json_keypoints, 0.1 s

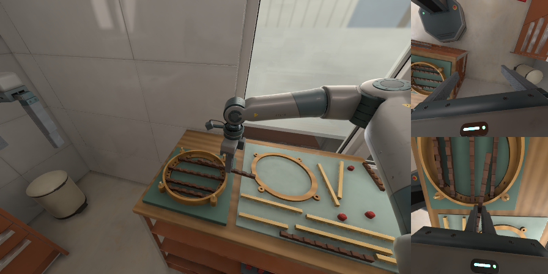R 560 -131 89, -1 -1 -100, 89 -45 0, 11. L 474 426 319, 0 0 -100, 0 100 0, 128. Base. Camera 142 -5 560, 80 -6 -59, -7 -100 0
{"right": {"points": [561.2, -129.7, 208.8, 546.3, -123.8, 88.9, 574.3, -137.9, 88.8]}, "left": {"points": [474.6, 425.5, 439.3, 474.3, 499.7, 319.3, 474.4, 351.7, 319.2]}, "base": [0.0, 0.0, 0.000]}

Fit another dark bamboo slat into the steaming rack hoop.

{"right": {"points": [587.9, -63.1, 213.0, 577.5, -60.0, 93.1, 596.5, -67.0, 93.0]}, "left": {"points": [474.4, 425.8, 439.2, 474.2, 499.9, 319.3, 474.3, 351.9, 319.2]}, "base": [-0.2, -0.1, 0.000]}
